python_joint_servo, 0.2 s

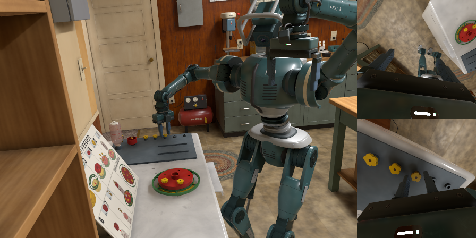R joints 109 108 -124 118 -103 78 -74, 269 -485 36, 0 0 -100, -100 5 0, 36. L joints -22 142 40 78 135 -103 21, 435 318 444, 0 0 -100, 0 -100 0, 110. Torso joints 419. Base. Camera 1187 716 653, -61 -72 -34, -74 67 -8
right.servo_j([1.900, 1.888, -2.166, 2.053, -1.799, 1.368, -1.299])
right.gripper.move(0.036)
left.servo_j([-0.391, 2.475, 0.690, 1.355, 2.364, -1.796, 0.375])
left.gripper.move(0.110)
torso.move(0.419)
base.move(0.000, 0.000, 0.000)

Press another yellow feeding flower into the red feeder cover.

right.servo_j([1.878, 1.880, -2.159, 2.049, -1.797, 1.352, -1.290])
left.servo_j([-0.391, 2.473, 0.689, 1.358, 2.363, -1.794, 0.376])
